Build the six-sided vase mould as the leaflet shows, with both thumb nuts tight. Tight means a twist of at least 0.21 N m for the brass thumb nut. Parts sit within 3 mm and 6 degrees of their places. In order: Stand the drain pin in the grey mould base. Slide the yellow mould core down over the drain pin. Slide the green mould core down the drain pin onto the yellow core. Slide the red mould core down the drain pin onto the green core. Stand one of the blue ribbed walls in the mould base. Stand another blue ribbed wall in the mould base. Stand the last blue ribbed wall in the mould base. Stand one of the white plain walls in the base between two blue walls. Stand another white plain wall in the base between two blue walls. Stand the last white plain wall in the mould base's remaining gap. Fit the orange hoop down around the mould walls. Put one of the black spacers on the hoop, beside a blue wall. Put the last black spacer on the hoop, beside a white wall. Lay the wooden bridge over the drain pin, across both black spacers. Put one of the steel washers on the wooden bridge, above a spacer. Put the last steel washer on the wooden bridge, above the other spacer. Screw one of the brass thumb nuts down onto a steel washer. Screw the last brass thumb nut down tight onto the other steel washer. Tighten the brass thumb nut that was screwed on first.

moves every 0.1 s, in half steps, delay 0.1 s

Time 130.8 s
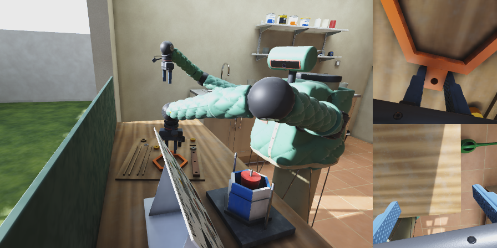C518 R467542600500600500462500592110e538543687 L483612478500600500400500497028e558521382

L502452500
L502466500
L502484500
hold
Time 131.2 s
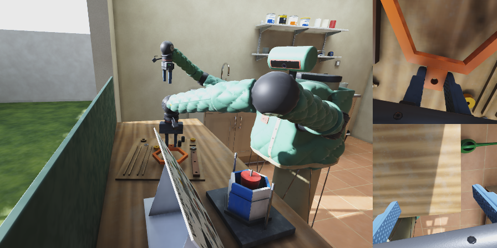C518 R467542600500600500462500592110e538543687 L483606478500600500400500497028e559519382

L502496498
hold
hold
L504496499
L504496499
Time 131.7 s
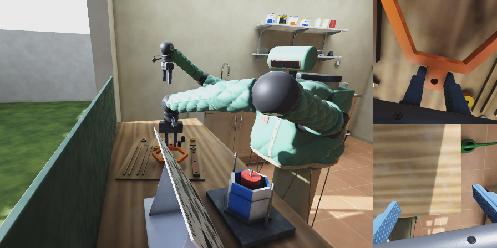C518 R467542600500600500462500592110e538543687 L483606478500600500400500497028e560518382

hold
hold
L510476488e504492499
L521456478500498500500e518482489
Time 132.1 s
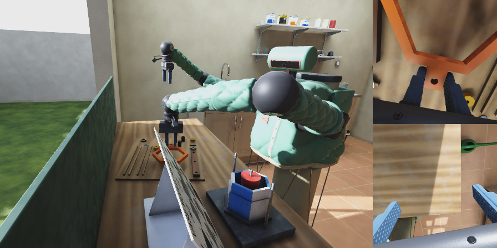C518 R466542600500600500462500592110e538543687 L483604477500600500400500497028e561517381

L533438464500494500500e533476477
L541428453500492500500e545472466
L544420448500492500500e553470463
L546418446498492500500e555472465
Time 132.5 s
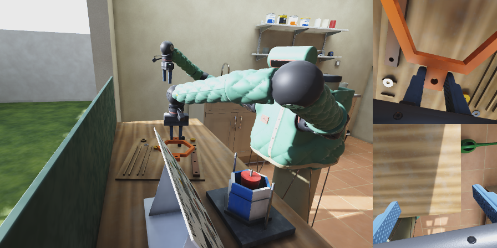C518 R467542600500600500462500592110e538543687 L491589468500600501400500492028e572510373

L548416444498492498500e557472467
L546416446500494498500e558474469
L546418446500494500500e556476471
L548418444498492500500e558478472
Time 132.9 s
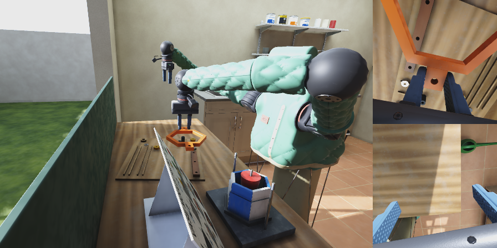C518 R467542600500600500462500592110e538543687 L501572456499600500401500487028e588503364

L544422448498492498500e553480477
L543428453500494498500e549484480
L534446460500494500500
L529464465
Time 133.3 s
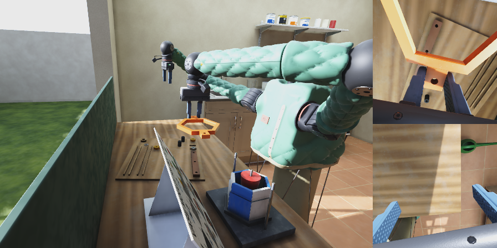C518 R467542600500600500462500592110e538543687 L509557446499600500402500481028e602499358

L524476470498496498500
L528480469
L541486455500496500500
L555492437500494500500e561518464
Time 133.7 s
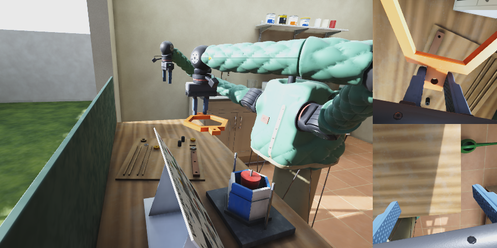C518 R466542600500600500462500592110e538543687 L517554436500600500402500478028e610500353

L567500423500492500500e575522460
L570506418498492500500e578532457
L567516423498492500500e573540460
L565526423500492498500e575544462
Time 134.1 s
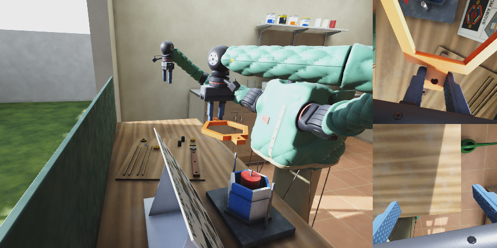C518 R467542600500600500462500592110e538543687 L529556421499600500404499473028e630507343

L561528427500494498500e572544466
L556526432498494500500e566544471
L546520448498494500500e549536480
L533512466e529522489
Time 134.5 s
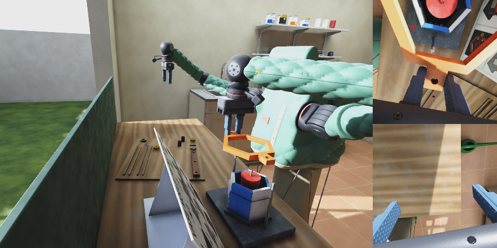C518 R467542600500600500462500592110e539543687 L541562406499600500405499468028e646517336

L516506483
L505500493
hold
hold
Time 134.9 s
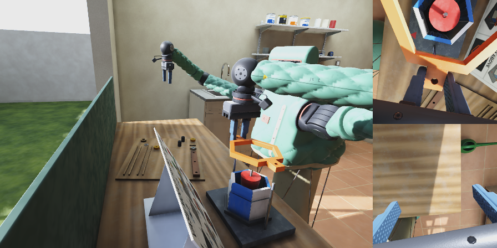C518 R466542600500600500462500592110e539543687 L543563404500600500405500468028e649518335

L504518499500498500500
L506538497
L504540497
L502532500500500500500
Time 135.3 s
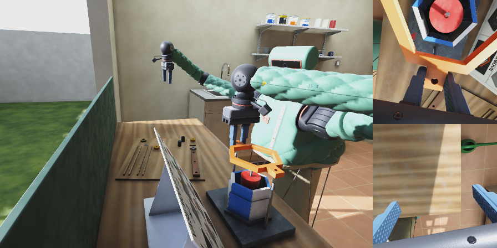C518 R467542600500600500462500592110e538543687 L543570404500600500406500467028e649521335

L504522499
L504512499500500500500
L504510499
L504512497
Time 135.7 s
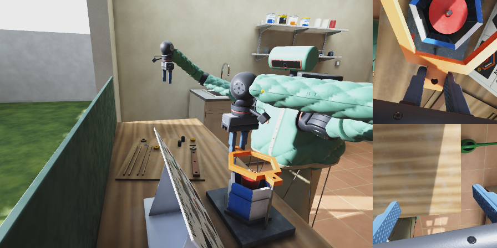C518 R467542600500600500462500592110e539543687 L543574404500600500406500467028e648523334

L502520498e494502499
L502528500e490504500
L502532500e489508498
L504532499
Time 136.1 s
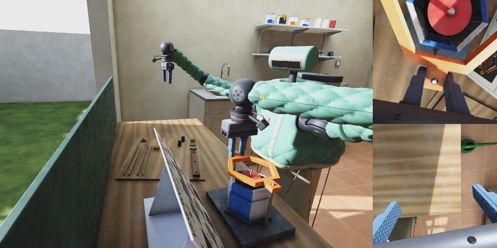C518 R467542600500600500462500592110e539543687 L543580404500600500406500467028e648524334

L504534499
L504532497
L504534497
L502532500
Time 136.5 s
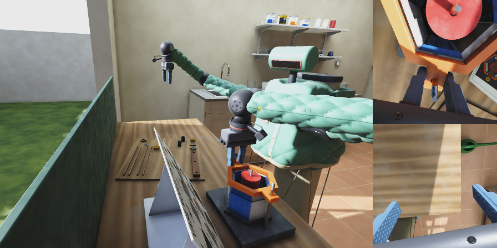C518 R467542600500600500462500592110e539543687 L543588404500600500406500467028e647528333

L502526500
L504522499
L504510499
hold
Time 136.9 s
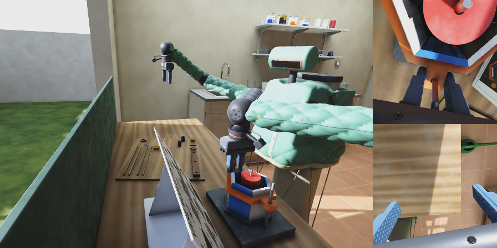C518 R467542600500600500462500592110e539543687 L543593404500600500406500467028e647529332

hold
L502498498500500500514
L502498498500500500509
hold
hold
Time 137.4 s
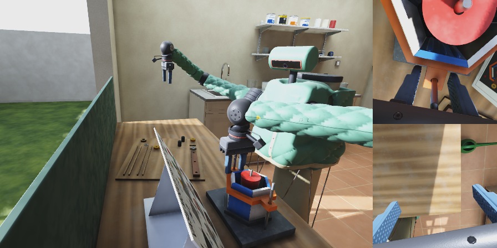C518 R467542600500600500462500592110e539543687 L543593404500600500406500467036e647530332

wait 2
L504496499
L504476499e493486505
L502452500e495476507
L502426500e497474507
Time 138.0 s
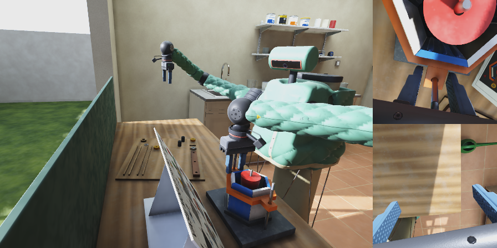C518 R467542600500600500462500592110e539543687 L543588404500600500406500467037e647527333

L502412500e497472509
L501414504e492468511
L496428511e482470511
L487458530500506500500e461470512
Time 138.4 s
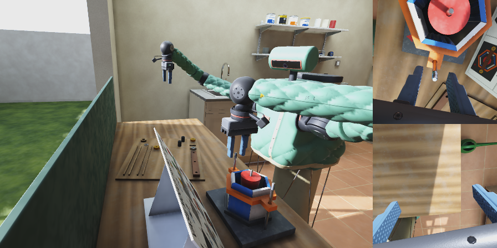C518 R467542600500600500462500592110e539543687 L543573405500600500406500467037e647520335

L476490550500512500500e440472516
L465510570500518500500e418474521
L459520584500520500500e403476526
L458524590500522500500e396478531
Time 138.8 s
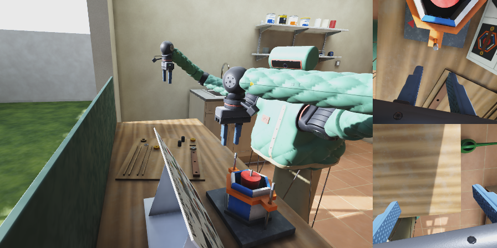C518 R467542600500600500462500592110e538543687 L536571418500600500403500477037e632514340

L457524588502522500500e396482535
L459524586502522502500e399486538
L459526587500522502500e395488543
L458524590500522502500e394492547
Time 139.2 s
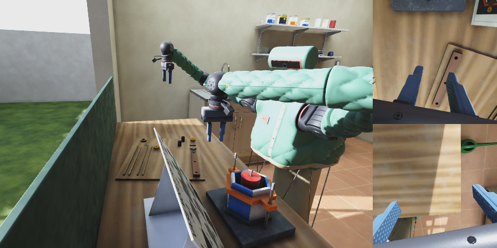C518 R467542600500600500462500592110e538543687 L526577437500600500400500493037e611510348

L456524590502522500500e395498551
L457524588502522500500e397502555
L455524588500522502500e398504559
L459522586500522502500e404508560
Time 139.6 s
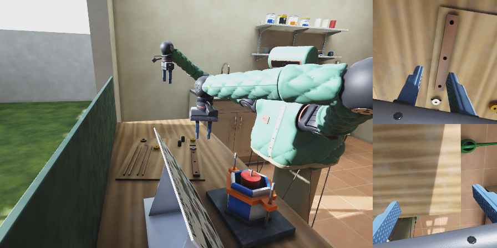C518 R466542600500600500462500592110e538543687 L515584460501600500401501512037e590508360

L457524588500522502500e403512566
L457524588500522502500e407514567
L457524588502522500500e410518571
L459524586502520500500e416520572
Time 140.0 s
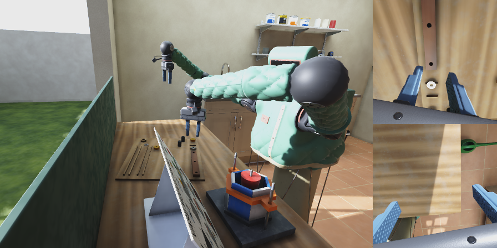C518 R467542600500600500462500592110e538543687 L506589478501600500404501528037e570510375

L459524586500520502500e421524573
L459522586500522502500e423526575
L462518577500520502500e432526572
L473514557500514502500e448522557
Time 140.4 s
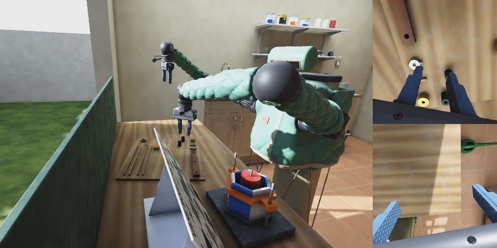C518 R467542600500600500462500592110e538543687 L496595497501600500409501542037e555514390

L484508537500510502500e464518540
L493502519e477514524
Le488512512
L502498500
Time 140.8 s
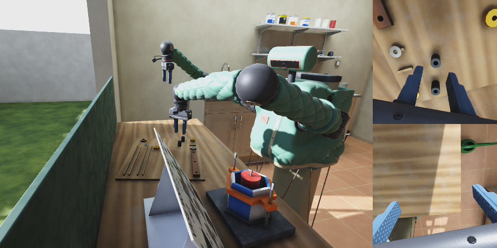C518 R467542600500600500462500592110e538543687 L493597504500600499412500548037e552515395

hold
hold
hold
L504520497
